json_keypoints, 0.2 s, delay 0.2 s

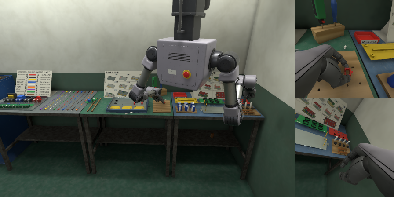R 460 -309 1006, 0 0 -100, 100 0 0, 3, tips 15 33 124, 22 60 126, 5 43 75, -11 40 66, -27 38 60. L 459 389 828, 30 -54 -79, -78 -61 12, 6, tips 14 -31 124, 22 -61 125, 5 -43 64, -12 -42 57, -27 -39 52. Base. Camera -1008 -420 1599, 76 51 -40, 56 -83 -1
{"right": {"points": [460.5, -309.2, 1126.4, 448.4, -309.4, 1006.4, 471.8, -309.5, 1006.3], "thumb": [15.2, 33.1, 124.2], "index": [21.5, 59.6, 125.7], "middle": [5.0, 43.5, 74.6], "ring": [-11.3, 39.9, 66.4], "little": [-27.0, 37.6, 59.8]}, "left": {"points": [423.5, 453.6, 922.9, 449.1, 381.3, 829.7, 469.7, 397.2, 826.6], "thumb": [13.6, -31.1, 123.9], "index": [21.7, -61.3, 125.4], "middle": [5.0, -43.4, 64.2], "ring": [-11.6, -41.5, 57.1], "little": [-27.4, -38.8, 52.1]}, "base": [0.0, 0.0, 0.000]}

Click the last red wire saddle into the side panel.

{"right": {"points": [460.4, -309.0, 1126.3, 448.2, -309.3, 1006.3, 471.8, -309.4, 1006.3], "thumb": [15.6, 32.7, 124.6], "index": [21.4, 60.2, 125.2], "middle": [5.0, 43.3, 74.3], "ring": [-11.3, 39.9, 66.5], "little": [-27.0, 37.6, 60.0]}, "left": {"points": [424.0, 453.2, 931.6, 452.1, 382.7, 838.1, 467.8, 394.8, 835.8], "thumb": [18.1, -50.2, 117.8], "index": [19.7, -42.5, 118.2], "middle": [5.0, -44.3, 63.2], "ring": [-11.5, -41.9, 56.3], "little": [-27.4, -39.5, 50.9]}, "base": [-0.1, 0.2, 0.000]}
